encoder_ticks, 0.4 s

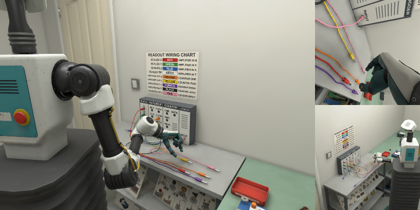R joints -4 13 103 -39 -83 23, 347 -446 97, -31 -56 -77, 83 -55 6, 26, tips 15 15 125, 15 69 126, 7 43 74, -10 41 66, -22 39 59. Torso joints 421. Base. Camera -527 -467 595, 95 14 -28, 14 -99 -2
1998,2200,3218,1599,1109,2313,26,15,15,125,15,69,126,7,43,74,-10,41,66,-22,39,59,421,0,0,2048

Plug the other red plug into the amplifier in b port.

1940,2209,3188,1592,1179,2322,11,16,30,122,16,55,123,7,43,73,-10,41,65,-21,39,58,421,0,0,2048
